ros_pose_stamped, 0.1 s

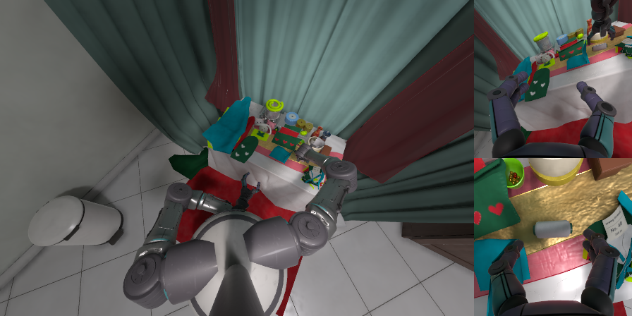R 359 -467 55, 25 -40 -88, -84 -54 0, 70, tips 0 -41 96, 8 40 97, -8 41 97. L 263 -146 166, 76 -62 -19, -62 -62 -47, 57, tips 0 34 96, 8 -34 96, -8 -34 97. Camera 43 -16 823, 46 -12 -88, -25 -97 0
right_pose: {position: {x: 0.3589, y: -0.4674, z: 0.0550}, orientation: {x: 0.850, y: -0.467, z: 0.213, w: 0.117}}
right_gripper: {position: 0.0699}
right_thumb: {thumb_x: 0.0000, thumb_y: -0.0410, thumb_z: 0.0956}
right_index: {index_x: 0.0076, index_y: 0.0398, index_z: 0.0969}
right_middle: {middle_x: -0.0076, middle_y: 0.0405, middle_z: 0.0970}
left_pose: {position: {x: 0.2626, y: -0.1457, z: 0.1660}, orientation: {x: 0.639, y: -0.429, z: 0.635, w: 0.058}}
left_gripper: {position: 0.0567}
left_thumb: {thumb_x: 0.0000, thumb_y: 0.0342, thumb_z: 0.0956}
left_index: {index_x: 0.0076, index_y: -0.0339, index_z: 0.0963}
left_middle: {middle_x: -0.0076, middle_y: -0.0336, middle_z: 0.0965}

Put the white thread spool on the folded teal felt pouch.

right_pose: {position: {x: 0.3598, y: -0.4675, z: 0.0540}, orientation: {x: 0.851, y: -0.466, z: 0.213, w: 0.117}}
right_gripper: {position: 0.0700}
right_index: {index_x: 0.0076, index_y: 0.0401, index_z: 0.0969}
right_middle: {middle_x: -0.0076, middle_y: 0.0412, middle_z: 0.0968}
left_pose: {position: {x: 0.2627, y: -0.1457, z: 0.1660}, orientation: {x: 0.639, y: -0.429, z: 0.635, w: 0.058}}
left_gripper: {position: 0.0563}
left_thumb: {thumb_x: 0.0000, thumb_y: 0.0341, thumb_z: 0.0956}
left_index: {index_x: 0.0076, index_y: -0.0344, index_z: 0.0962}
left_middle: {middle_x: -0.0076, middle_y: -0.0334, middle_z: 0.0965}
